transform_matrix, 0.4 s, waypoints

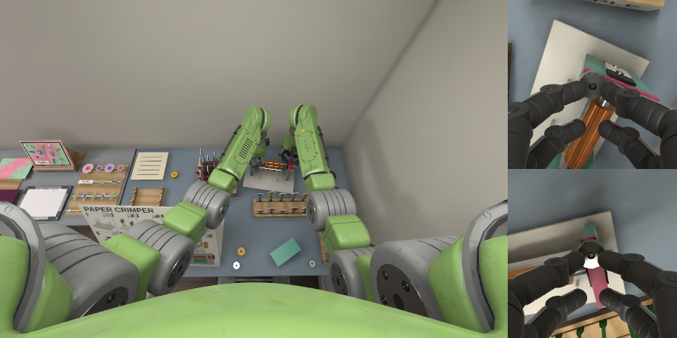R 554 -158 131, 0 0 -100, -35 -94 0, 10, tips 18 -13 147, 18 13 146, -18 13 147, -18 -13 147. L 543 -10 131, 0 0 -100, 97 23 0, 10, tips 18 14 147, 18 -13 147, -18 -13 147, -18 13 146. Base. Head 0 62. Camera 99 -1 893, 47 0 -88, 0 -100 0
right matrix: 0.937 -0.350 -0.001 0.554 -0.350 -0.937 -0.001 -0.158 0.000 0.001 -1.000 0.131; gripper: 0.010; thumb: 0.018 -0.013 0.147; index: 0.018 0.013 0.146; middle: -0.018 0.013 0.147; ring: -0.018 -0.013 0.147
left matrix: -0.226 0.974 -0.001 0.543 0.974 0.226 -0.002 -0.010 -0.002 -0.001 -1.000 0.131; gripper: 0.010; thumb: 0.018 0.014 0.147; index: 0.018 -0.013 0.147; middle: -0.018 -0.013 0.147; ring: -0.018 0.013 0.146
base: 0.000 0.000 0.000
head: 0.000 1.081

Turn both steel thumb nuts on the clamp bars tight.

right matrix: 0.965 0.261 -0.002 0.553 0.261 -0.965 0.000 -0.168 -0.002 0.000 -1.000 0.127; thumb: 0.019 -0.013 0.147
left matrix: -0.911 0.413 0.000 0.556 0.413 0.911 0.000 0.000 0.000 0.000 -1.000 0.130
